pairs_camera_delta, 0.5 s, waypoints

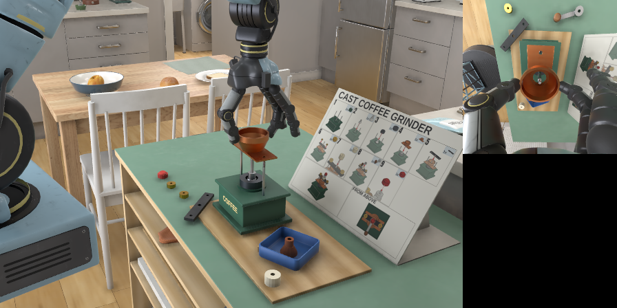R 50 -52 1220, 1 92 39, 90 -17 39, 69, tips 0 -48 176, 30 95 176, 0 45 178, -30 95 176. Camera 1445, 0 -92 -39

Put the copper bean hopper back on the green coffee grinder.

position x=+0 y=+10 z=+4 rotation rx=+0.2 ry=-0.5 rz=+0.1 grip=-15 thumb thumb_x=+0 thumb_y=+26 thumb_z=-5 index index_x=+0 index_y=+0 index_z=+0 middle middle_x=+0 middle_y=-38 middle_z=-10 ring ring_x=+0 ring_y=+0 ring_z=+0
